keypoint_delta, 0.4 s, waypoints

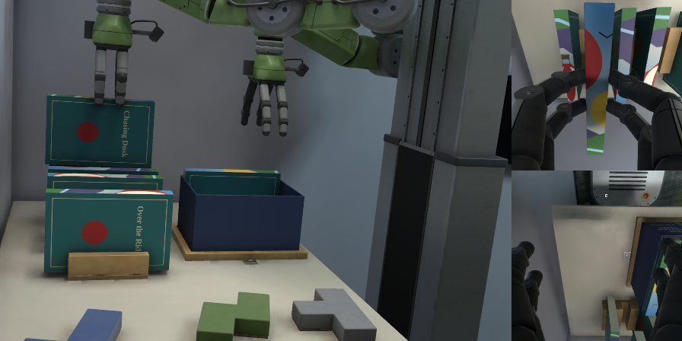R 30 168 1371, 0 100 0, 32 0 -95, 126, tips 18 -74 147, 18 74 147, -18 74 147, -18 -74 147. L -258 119 1173, -1 100 0, 24 1 -97, 17, tips 19 17 145, 18 -17 146, -18 -17 145, -18 17 146. Camera 372, 2 19 98, 100 -9 0

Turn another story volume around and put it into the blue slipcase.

R500500500500499500500500500 L555483505486499513519500483t500475487i500536479m500535480r500464479
